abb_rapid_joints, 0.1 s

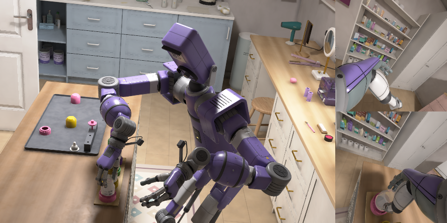R joints 110 18 -94 103 51 -68 67, 506 84 95, 0 0 -100, 89 45 0, 41, tips 15 17 124, 24 73 126, 6 74 126, -10 43 56. L joints 2 72 30 132 27 -57 131, 514 382 256, 82 -40 -42, -43 -90 0, 80, tips 15 1 124, 24 -94 126, 7 -95 125, -10 -41 66. Torso joints 439. Base. Camera 1104 1381 1155, -48 -75 -46, -86 50 10
T_ROB_R: MoveAbsJ [110.4,17.8,-94.4,102.8,50.5,-67.7,66.7], vmax, fine, tool0;
T_ROB_R: g_MoveTo 41.2;
T_ROB_R: Set_thumb [15.3,17.3,124.5];
T_ROB_R: Set_index [23.9,72.9,125.7];
T_ROB_R: Set_middle [6.4,74.1,125.6];
T_ROB_R: Set_ring [-9.9,42.7,55.9];
T_ROB_L: MoveAbsJ [1.6,72.0,29.6,131.9,26.6,-57.3,131.1], vmax, fine, tool0;
T_ROB_L: g_MoveTo 80.2;
T_ROB_L: Set_thumb [15.0,0.9,124.2];
T_ROB_L: Set_index [24.0,-94.1,125.6];
T_ROB_L: Set_middle [6.5,-94.6,125.1];
T_ROB_L: Set_ring [-9.8,-40.6,65.7];
Set_torso [439.2];
Set_base [0.0,0.0,0.0];

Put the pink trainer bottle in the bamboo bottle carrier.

T_ROB_R: MoveAbsJ [114.3,18.4,-93.8,103.8,54.5,-68.6,66.3], vmax, fine, tool0;
T_ROB_R: g_MoveTo 44.4;
T_ROB_R: Set_thumb [15.3,15.9,124.4];
T_ROB_R: Set_index [23.8,74.7,125.7];
T_ROB_R: Set_middle [6.3,75.9,125.5];
T_ROB_L: MoveAbsJ [1.7,72.0,30.1,132.0,27.0,-57.5,130.9], vmax, fine, tool0;
T_ROB_L: g_MoveTo 80.5;
T_ROB_L: Set_thumb [14.2,0.7,124.1];
T_ROB_L: Set_index [23.9,-94.8,125.8];
T_ROB_L: Set_ring [-9.8,-41.0,65.6];
Set_torso [437.5];
Set_base [0.0,0.1,0.0];
